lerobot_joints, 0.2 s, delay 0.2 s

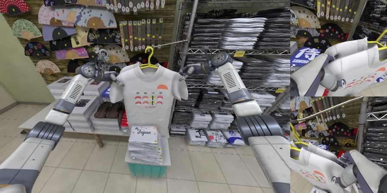R joints 77 25 -30 56 75 -76 27, 744 -167 1004, -6 70 -71, 100 9 0, 40, tips 15 17 125, 21 74 126, 4 71 126, -12 73 122, -28 73 109. L joints 63 35 -28 76 74 -68 41, 715 203 964, 6 -76 -64, -100 -8 0, 39, tips 15 -18 124, 21 -73 125, 4 -73 125, -12 -73 122, -27 -89 109. Torso joints 526. Base. Head 5 34. Camera 138 7 1256, 82 7 -57, 8 -100 0
{"right_j1.pos": 76.6, "right_j2.pos": 24.9, "right_j3.pos": -30.4, "right_j4.pos": 56.4, "right_j5.pos": 74.6, "right_j6.pos": -76.3, "right_j7.pos": 26.7, "right_grip.pos": 42, "right_thumb_x.pos": 14.9, "right_thumb_y.pos": 17.2, "right_thumb_z.pos": 124.7, "right_index_x.pos": 20.9, "right_index_y.pos": 73.9, "right_index_z.pos": 125.7, "right_middle_x.pos": 4.2, "right_middle_y.pos": 71.1, "right_middle_z.pos": 125.9, "right_ring_x.pos": -12.4, "right_ring_y.pos": 73.4, "right_ring_z.pos": 121.8, "right_little_x.pos": -27.7, "right_little_y.pos": 73.4, "right_little_z.pos": 109.1, "left_j1.pos": 62.8, "left_j2.pos": 35.3, "left_j3.pos": -28.1, "left_j4.pos": 75.9, "left_j5.pos": 73.8, "left_j6.pos": -68.3, "left_j7.pos": 41.2, "left_grip.pos": 41, "left_thumb_x.pos": 15.5, "left_thumb_y.pos": -18.3, "left_thumb_z.pos": 124.5, "left_index_x.pos": 20.9, "left_index_y.pos": -72.6, "left_index_z.pos": 125.4, "left_middle_x.pos": 4.2, "left_middle_y.pos": -72.8, "left_middle_z.pos": 125.1, "left_ring_x.pos": -12.3, "left_ring_y.pos": -73.5, "left_ring_z.pos": 121.7, "left_little_x.pos": -27.2, "left_little_y.pos": -89.1, "left_little_z.pos": 109.2, "t1.pos": 526.5, "forward.pos": 0.0, "left.pos": 0.0, "turn_left.pos": 0.0, "pan.pos": 4.8, "tilt.pos": 34.4}

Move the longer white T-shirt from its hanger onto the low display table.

{"right_j1.pos": 77.1, "right_j2.pos": 24.4, "right_j3.pos": -30.5, "right_j4.pos": 55.1, "right_j5.pos": 74.6, "right_j6.pos": -76.1, "right_j7.pos": 26.0, "right_grip.pos": 24, "right_thumb_x.pos": 14.9, "right_thumb_y.pos": 26.0, "right_thumb_z.pos": 124.7, "right_index_x.pos": 20.9, "right_index_y.pos": 64.2, "right_index_z.pos": 125.7, "right_middle_x.pos": 4.2, "right_middle_y.pos": 61.3, "right_middle_z.pos": 125.9, "right_ring_x.pos": -12.4, "right_ring_y.pos": 65.2, "right_ring_z.pos": 121.8, "right_little_x.pos": -27.8, "right_little_y.pos": 65.3, "right_little_z.pos": 109.1, "left_j1.pos": 63.1, "left_j2.pos": 35.0, "left_j3.pos": -28.1, "left_j4.pos": 75.2, "left_j5.pos": 73.8, "left_j6.pos": -68.3, "left_j7.pos": 40.9, "left_grip.pos": 27, "left_thumb_x.pos": 14.9, "left_thumb_y.pos": -24.6, "left_thumb_z.pos": 124.5, "left_index_x.pos": 20.8, "left_index_y.pos": -64.5, "left_index_z.pos": 125.5, "left_middle_x.pos": 4.2, "left_middle_y.pos": -64.6, "left_middle_z.pos": 125.1, "left_ring_x.pos": -12.3, "left_ring_y.pos": -65.3, "left_ring_z.pos": 121.7, "left_little_x.pos": -27.2, "left_little_y.pos": -90.3, "left_little_z.pos": 108.9, "t1.pos": 526.5, "forward.pos": 0.0, "left.pos": 0.0, "turn_left.pos": 0.0, "pan.pos": 4.7, "tilt.pos": 34.4}
